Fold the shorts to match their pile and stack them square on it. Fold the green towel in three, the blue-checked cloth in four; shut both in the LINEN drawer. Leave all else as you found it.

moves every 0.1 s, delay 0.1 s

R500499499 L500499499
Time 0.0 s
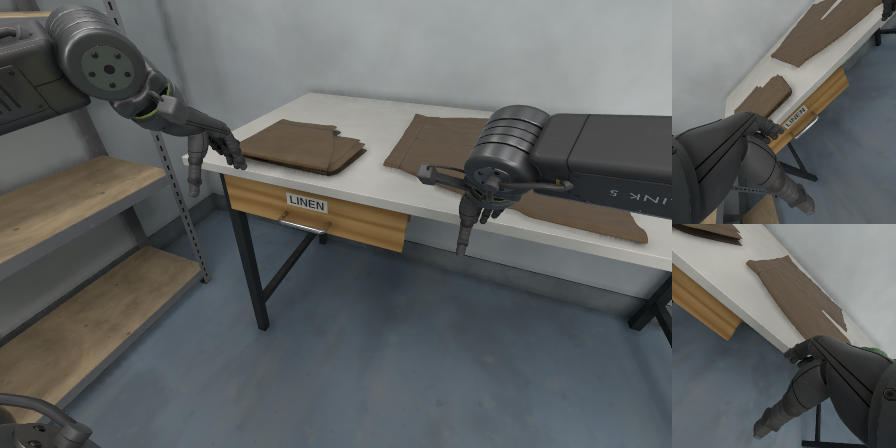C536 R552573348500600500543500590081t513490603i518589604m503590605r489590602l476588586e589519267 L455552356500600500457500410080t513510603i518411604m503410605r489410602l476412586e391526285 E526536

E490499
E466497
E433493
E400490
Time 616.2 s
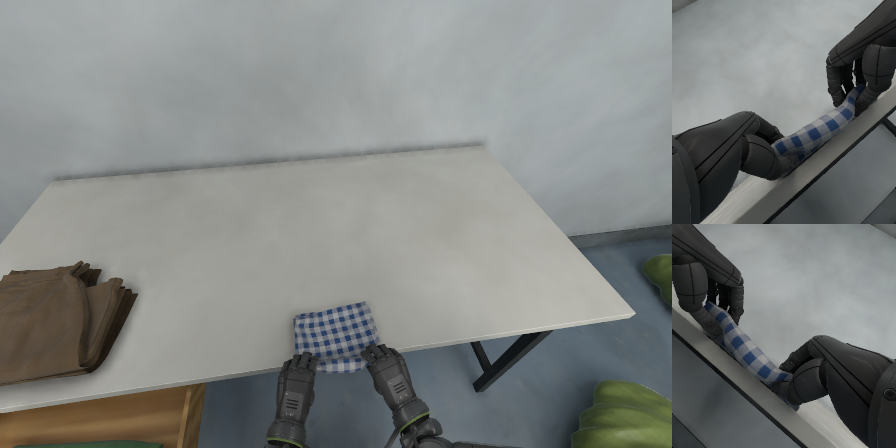C545 R515656311465564568475424559001t514533604i517547606m504546605r489542602l477542592e601609254 L488656307513565575493576436001t514464603i518450606m504451605r489454603l477454592e414620234 E500546

R499474509492501498500t501519492 L499474510492502500500t501485493
R499474511492501499500e509489510 L498475512492502499500i500512496
R498475513492501499500e507489513 L498475515492502499500t501484493
R498476514492501499500i500487495 L498476516492502499500r500502500
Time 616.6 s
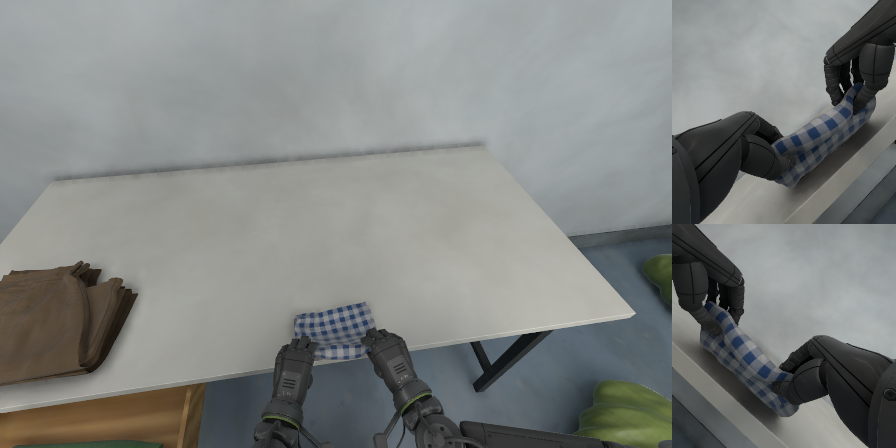C545 R515647314467571562474430567001t514533604i517547606m504546605r489541602l477542592e604605256 L488647310515572568492569429001t514464603i518450606m504452605r490454603l477454592e411618235 E500546

R498476514492502499500 L498476517492502499500m500505498
R499476514492502499500 L497477516492502500500i498512495
R499476514492502498500 L498476516492503500500l500501500
R498476513491502498500 L498476516492503500500
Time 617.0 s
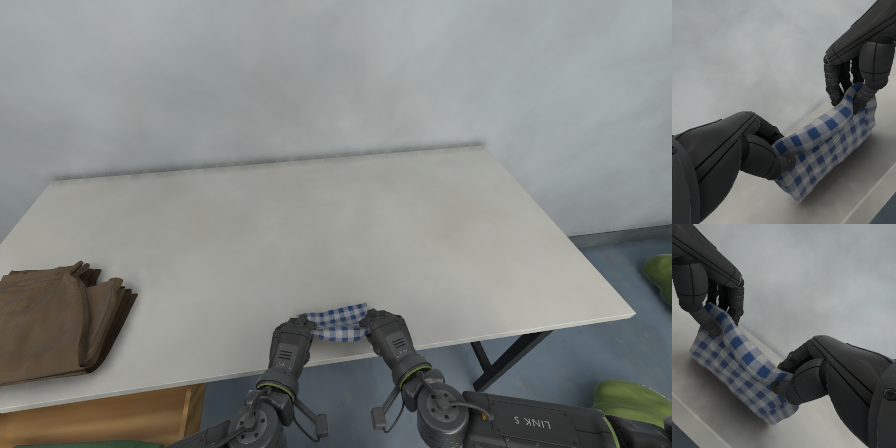C545 R515639319470578555474438574001t515533604i519547606m504546605r490541602l477542592e606602261 L487639316517578560491562422001t514464603i517450606m503452605r489455603l477454592e408617240 E500546

R498476513491503498500 L498476516491504500500r500502499e492491528
R499476512491503499500 L498477516491504501500e492489530
R499477512492503499500 L499477515491504501500
R499476512492503499500 L499476515492504501500
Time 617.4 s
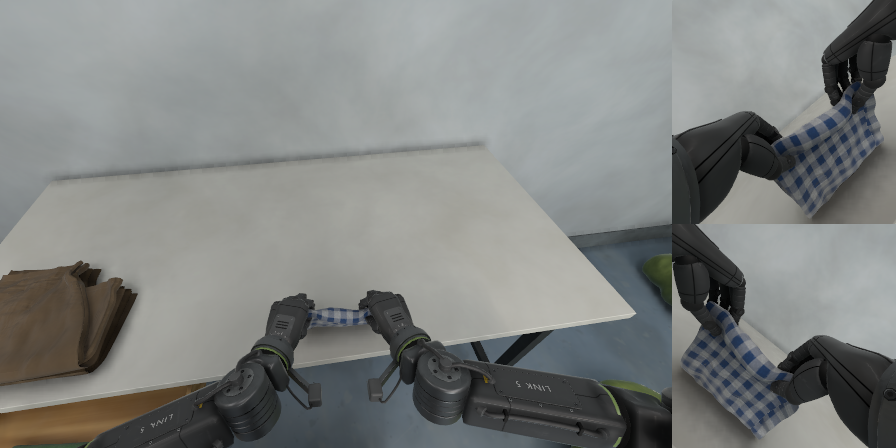C545 R514631324473584547476447581001t515533604i519547606m504546605r490541602l477542592e606599267 L487631322519584551487553416001t514464603i517450605m503452605r489455603l477455592e406614248 E500546

R499477512492503498500 L500477515492504501500
R500478511492503498500e496488521 L500479514492504500500
R500481509493503499500e497488519 L500482512493504500500
R500485507495502499500t501520491 L500485509495503500500
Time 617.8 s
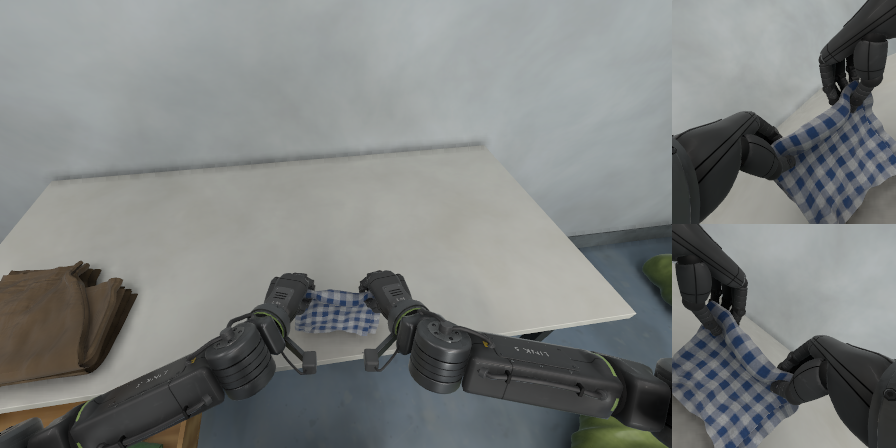C545 R514624328477589540478455587001t515533604i519547606m504546605r490541602l477542592e605595273 L486624327521589541483545412001t514464603i517450605m503452605r489455603l477455592e405610258 E500546

R499489504496501499500 L499488506496502501500
L500492503498501500500
L500496501
hold
